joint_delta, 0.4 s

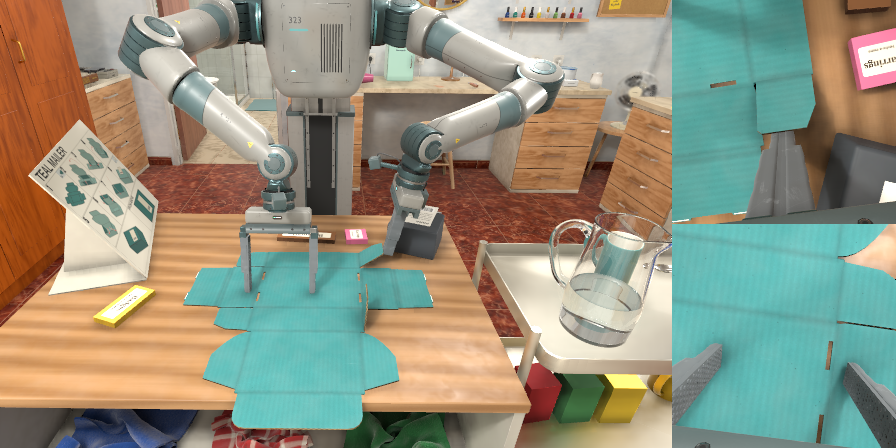R joints 88 13 -125 87 69 -51 87, 668 -51 17, 28 0 -96, 1 -100 0, 124. L joints 69 45 -93 106 76 -67 -27, 548 188 40, 1 -20 -98, -100 0 0, 0. Torso joints 702. Base. Camera 1380 73 547, -88 -1 -47, -2 100 1

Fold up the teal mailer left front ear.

R487495496486497507498501 L517472511513508477536500 T499 B500500500
